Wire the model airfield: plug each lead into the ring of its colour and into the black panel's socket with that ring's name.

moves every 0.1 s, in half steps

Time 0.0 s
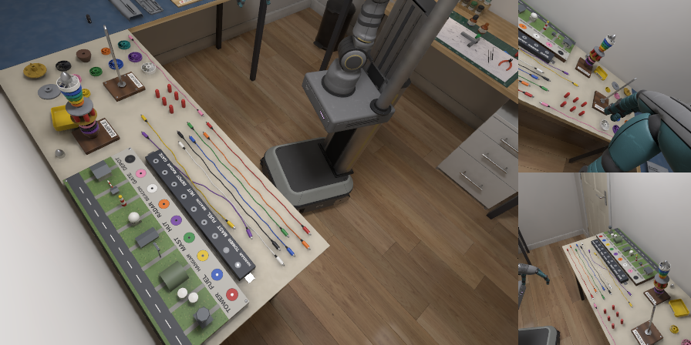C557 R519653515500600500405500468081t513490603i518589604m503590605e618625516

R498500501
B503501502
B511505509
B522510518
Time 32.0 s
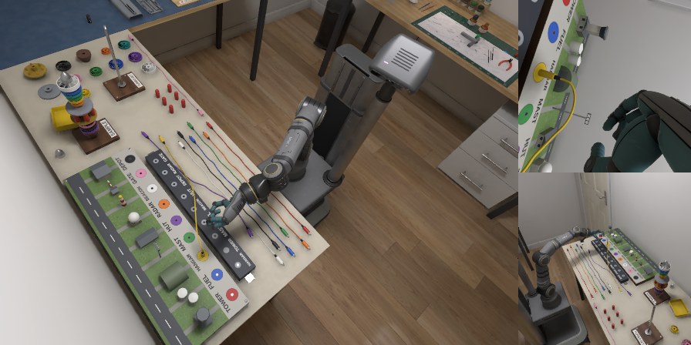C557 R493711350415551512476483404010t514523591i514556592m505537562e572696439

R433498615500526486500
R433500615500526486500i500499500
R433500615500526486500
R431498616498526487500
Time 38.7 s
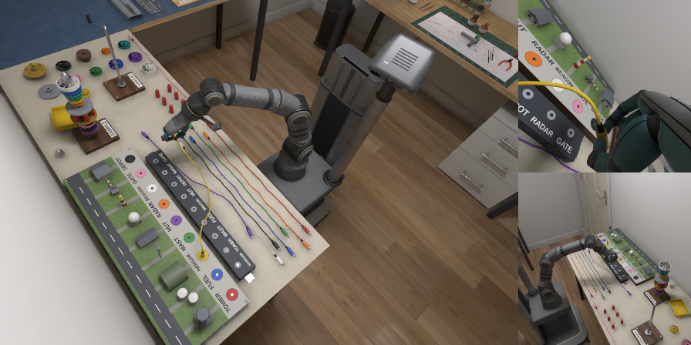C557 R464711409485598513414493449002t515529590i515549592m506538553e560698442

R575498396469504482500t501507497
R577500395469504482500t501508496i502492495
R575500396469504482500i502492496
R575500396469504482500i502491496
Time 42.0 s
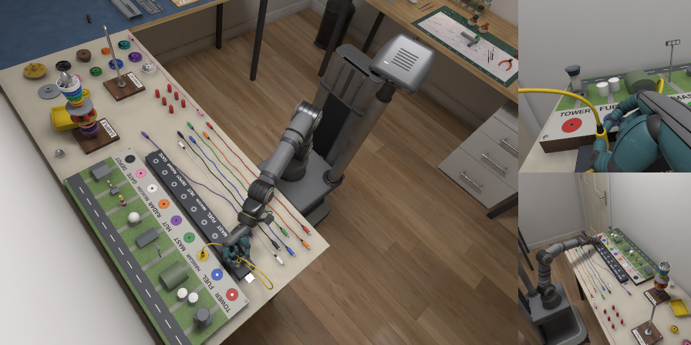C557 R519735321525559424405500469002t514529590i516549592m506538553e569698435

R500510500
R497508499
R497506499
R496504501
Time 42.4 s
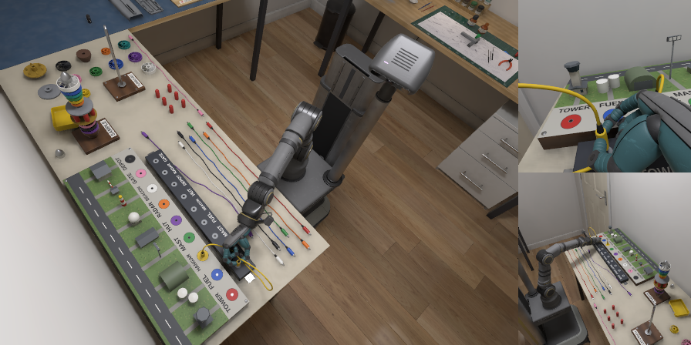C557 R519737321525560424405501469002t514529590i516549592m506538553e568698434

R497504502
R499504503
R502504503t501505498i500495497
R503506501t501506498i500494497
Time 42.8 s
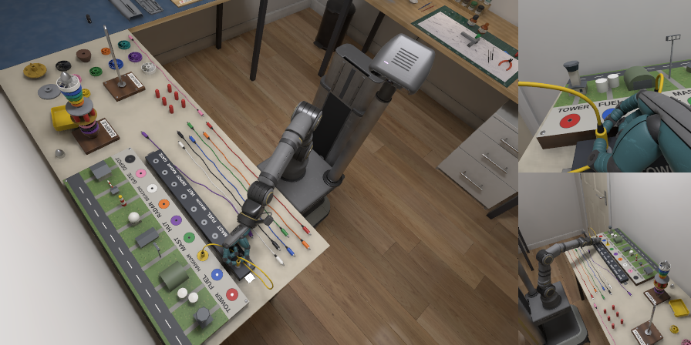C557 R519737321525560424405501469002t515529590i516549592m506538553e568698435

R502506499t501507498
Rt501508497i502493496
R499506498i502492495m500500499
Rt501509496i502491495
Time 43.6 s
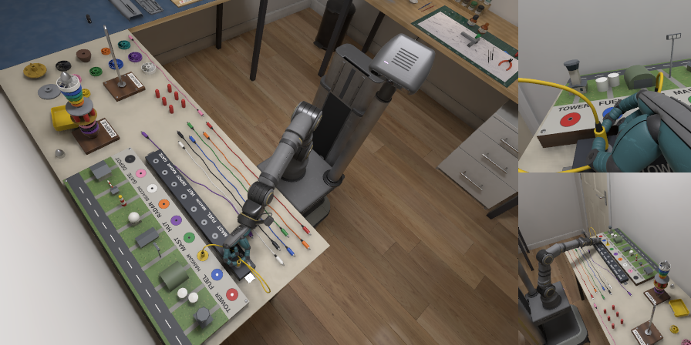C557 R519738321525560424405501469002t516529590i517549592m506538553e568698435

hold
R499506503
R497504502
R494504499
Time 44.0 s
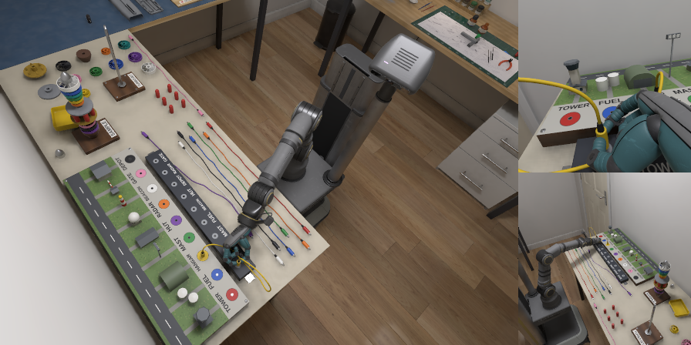C557 R519738321525560424405500469002t515529590i516549592m506538553e568698435

hold
R499504496
R503506498
R503506501
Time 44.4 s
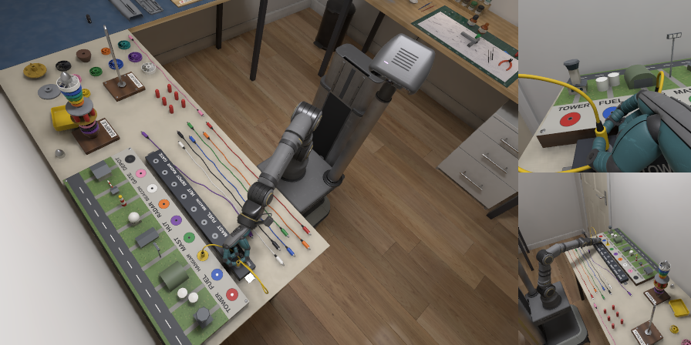C557 R519738321525560424405501469002t516529590i515549592m506538553e568698434

hold
hold
hold
hold
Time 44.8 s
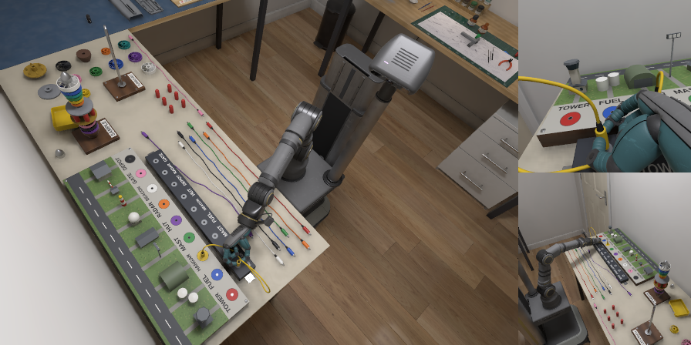C557 R519738321525560424405500469002t516529590i515549592m506538553e568698435

hold
hold
R503506501t500512494i502488493
R506508501t502519488i504482487m500500501
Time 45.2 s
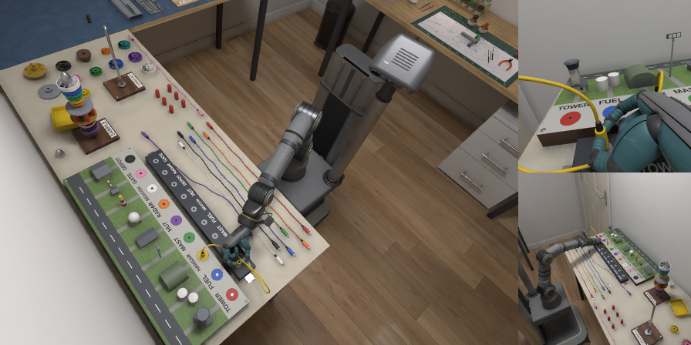C557 R520738321525560424405501469002t516529590i517549592m506538553e568698435

R503510501t503523485i505478483
R498512501t503523484
R494514499
R495516496i505477482m500500499
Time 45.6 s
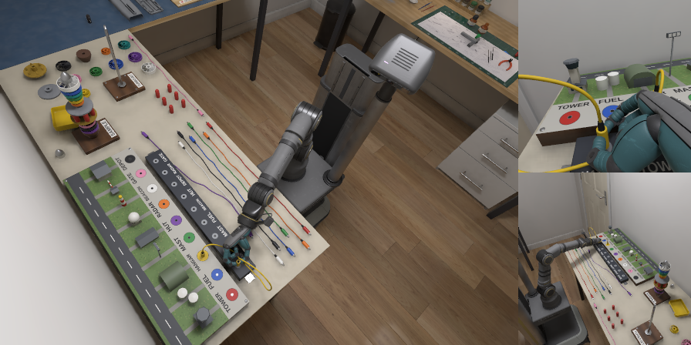C557 R519739321525560424405500469001t516530590i515549592m506538553e568698435

R499514496
R503512498
R507512500
R509512503
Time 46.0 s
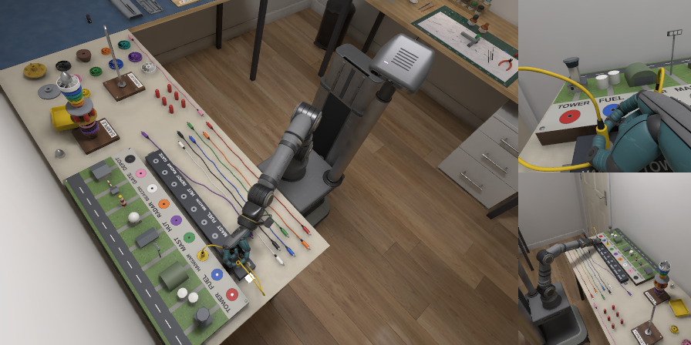C557 R519739321525559423405500469000t517531590i516549592m506538552e568698434

R505512504
R501514504
R499514503
R501514502
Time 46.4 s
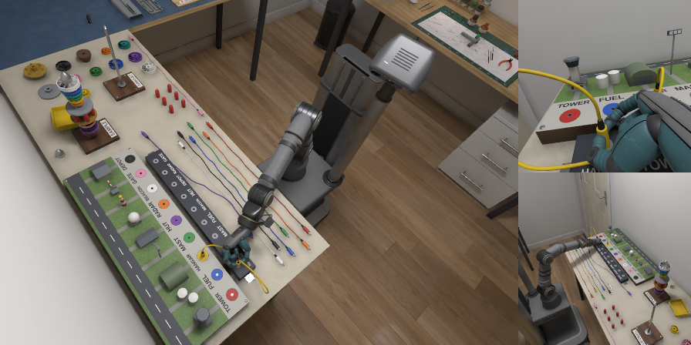C557 R520740321525559423405500469000t517531590i516549592m506538552e568698434

hold
hold
R501504502t502522485
R501496502t500516490i503483488m500499502
R501494502t499503497i501495495m500498506
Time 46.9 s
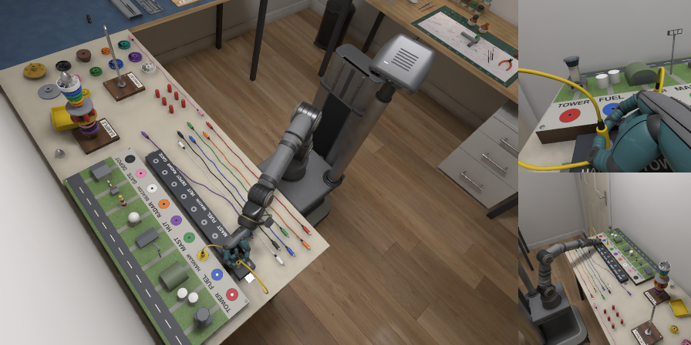C557 R520740321525560424405501469000t516531590i516549592m506537554e568698434

R499492503t498494501i499505499m500499506
R498490508t498492502i498507499m500499507
R494486516t498491502i498507500m500500505
R491482526t499496500i499504500
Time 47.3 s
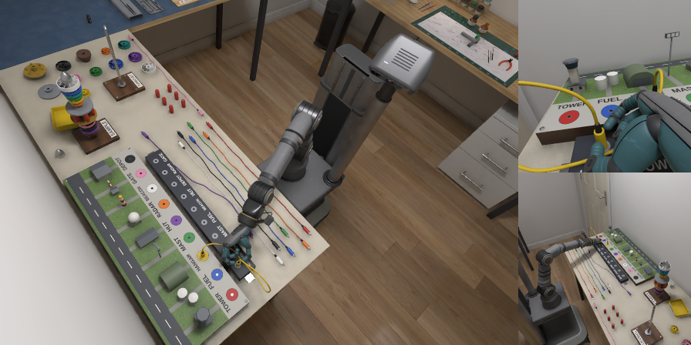C557 R519738323525560424405501469011t514522591i514556591m506536562e569698435

R488472532i500501500
R493452533i500499500
R501430533t501501500
R506408537503500501500
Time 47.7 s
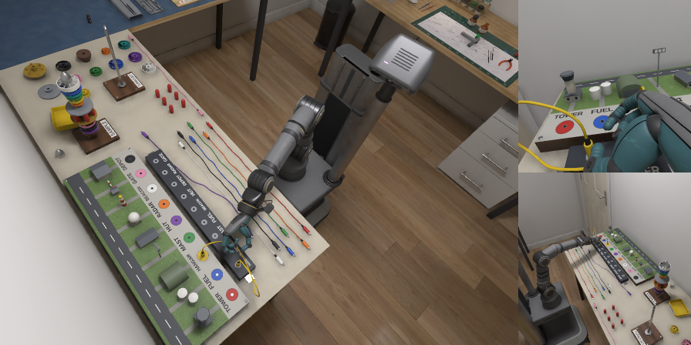C557 R519729328525560424405501469011t514523590i514556591m506536562e571696440

R510400547504498502500
R509418571509494503500t500503499i500497499
R509452593514490507500t500501500i500498500
R508504605520488508500t500504498i501495498m500500499
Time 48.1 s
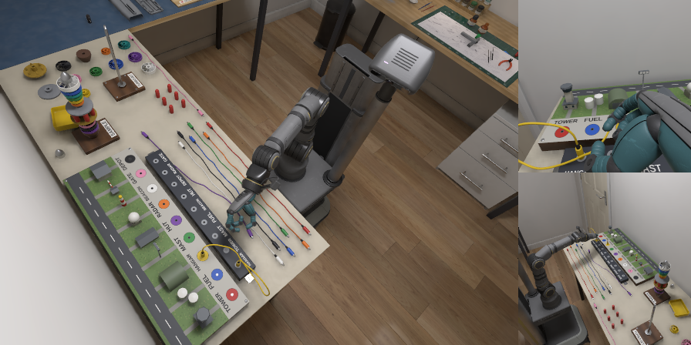C557 R521716341526565429406500466008t515525590i515554591m506536562e575695449

R510544601521486510500t500500501i500500501m499500500
R513576583520486508500t500502499i500497499
R514590560519488507500t500499501i500502501m500500501
R515590536515490504500
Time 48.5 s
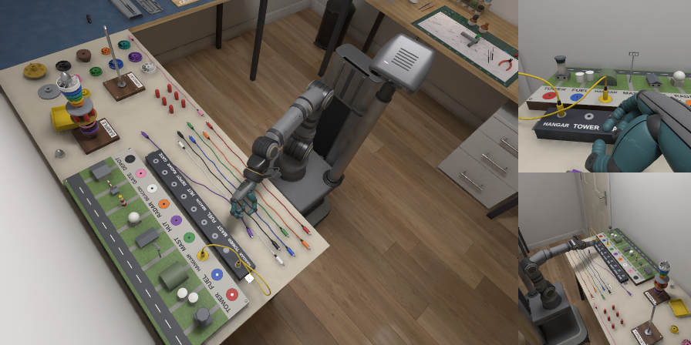C557 R523729356528574439409500458006t515526590i515553591m505536562e580695459

R512580518512494504500
R507552507507496503500
hold
R500506500
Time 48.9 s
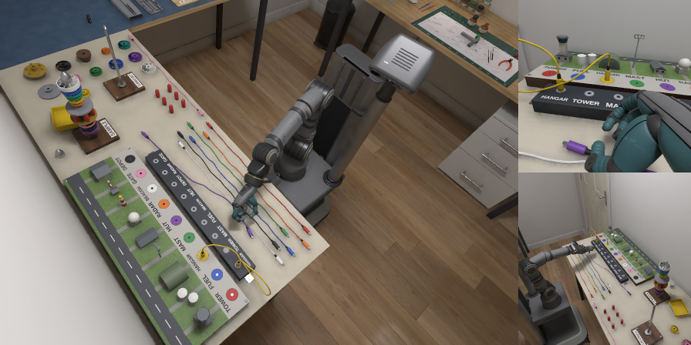C557 R525738357528577442410500456008t515525591i515554591m505536563e581696460

hold
hold
R504512485500498500500
R508526473500496500500
R513538465500494500500
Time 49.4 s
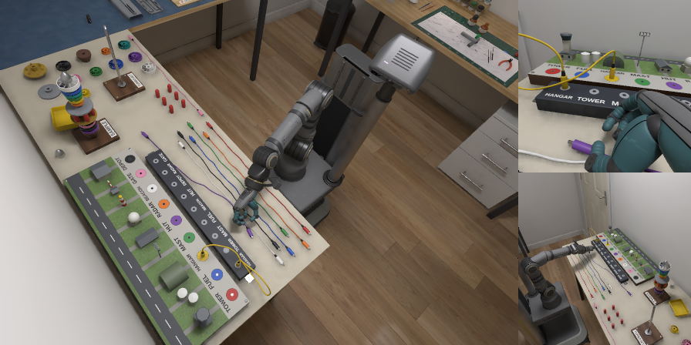C557 R526741354529577443411500455008t515525591i515554591m505536563e580695459

R510538469
R507534478
R502528489499498498500
R494518494
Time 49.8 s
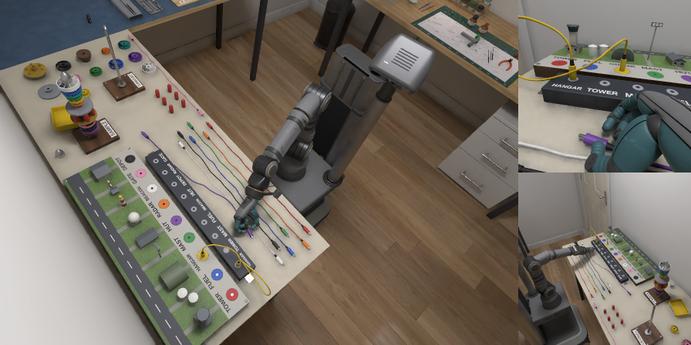C557 R527746351530577443411500453008t515525591i515554591m505536563e578695455

R488510493
R482502491
R482500491
R482500491
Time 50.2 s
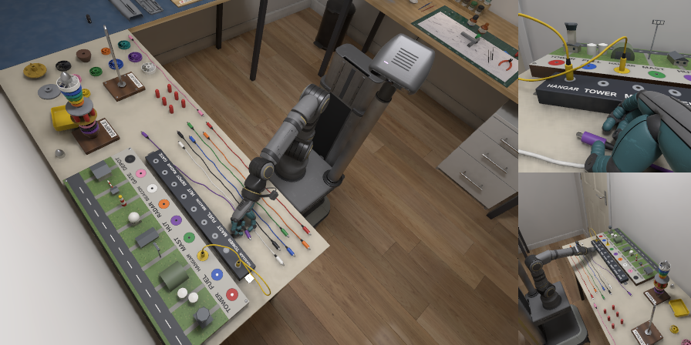C557 R525747349530576443412500453008t515525591i515554591m505536563e576695453

R483500492
R487502495
R491504497
R496510498i499502501
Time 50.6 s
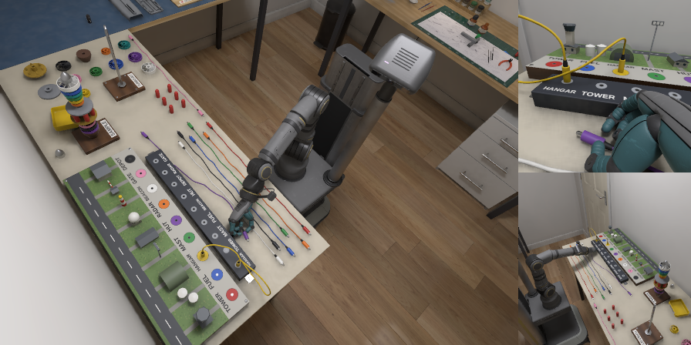C557 R523747349530576443412499453006t515525591i515551591m505536563e575695451

R500516500502500499500i499503501
R500516500
Ri499503501
Ri499503500
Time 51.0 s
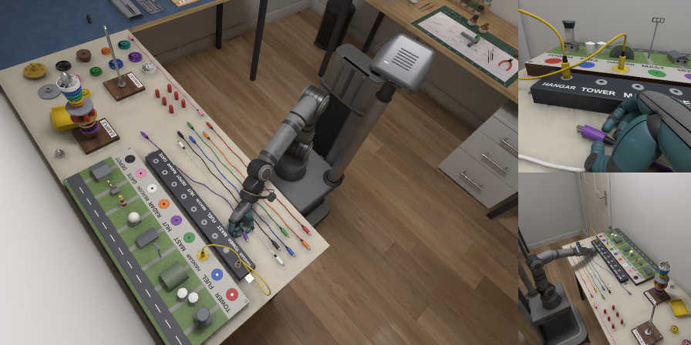C557 R523749349530577443412499453007t515525590i515553592m505536563e575695451

Rt500505500i501496500
hold
Ri500495500
Rt499499500i500495500
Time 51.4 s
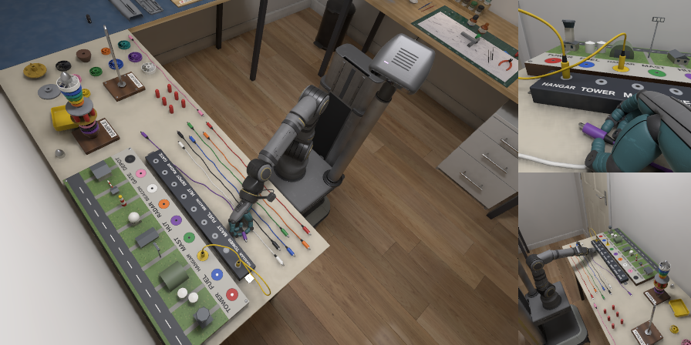C557 R523749349530577443412500453003t516528591i515550592m505536563e575695451

Rt499501499i500498499m500500499
Rt500504498i501496498m500500498
Rt500506498i501496498m500500497
Rm500500497
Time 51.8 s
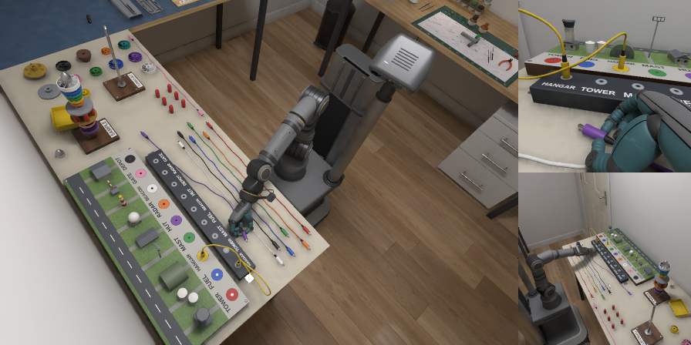C557 R523749349530577443412500453002t516528590i516548591m505536560e575695451

Rm500500497
Rm500500497
Ri500496498
Rm500500497
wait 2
